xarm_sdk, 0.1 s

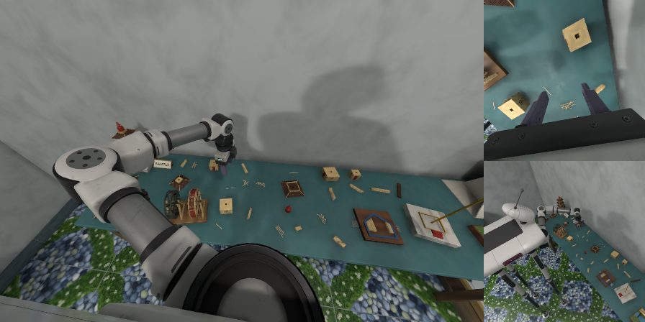R 706 137 85, 0 -2 -100, 99 -13 0, 64. Base. Camera 248 10 638, 67 9 -74, 13 -99 0
arm.set_servo_cartesian([706.4, 136.9, 84.7, 180.0, 1.1, 82.4])
arm.set_gripper_position(491)
base.move(0.0, 0.0, 0.0)

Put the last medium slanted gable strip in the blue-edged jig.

arm.set_servo_cartesian([723.4, 199.4, 84.7, 180.2, 0.1, 81.9])
